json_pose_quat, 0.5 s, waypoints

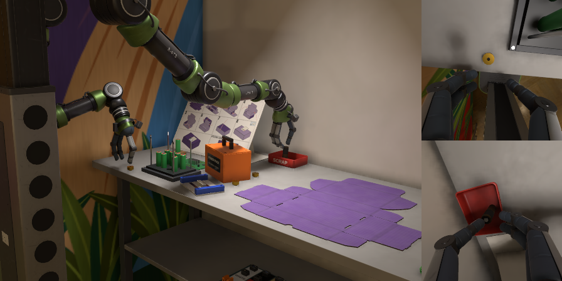R 816 -216 891, 13 0 -99, -98 16 -13, 25, tips 0 -21 145, 12 21 146, -12 21 146. L 302 120 857, -1 0 -100, 1 -100 0, 50, tips 0 34 146, 12 -33 147, -12 -33 147. Base. Camera -584 -1236 1285, 68 70 -22, 72 -70 1
{"right": {"position": [0.816, -0.216, 0.891], "rotation": [0.052, -0.646, 0.760, -0.042], "gripper": 0.025, "thumb": [0.000, -0.021, 0.145], "index": [0.012, 0.021, 0.146], "middle": [-0.012, 0.021, 0.146]}, "left": {"position": [0.302, 0.120, 0.857], "rotation": [0.001, -1.000, -0.004, 0.007], "gripper": 0.050, "thumb": [0.000, 0.034, 0.146], "index": [0.012, -0.033, 0.147], "middle": [-0.012, -0.033, 0.147]}, "base": [0.000, 0.000, 0.000]}

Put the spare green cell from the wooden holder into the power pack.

{"right": {"position": [0.735, -0.172, 0.948], "rotation": [0.037, -0.662, 0.748, -0.033]}, "left": {"thumb": [0.000, 0.035, 0.146]}}
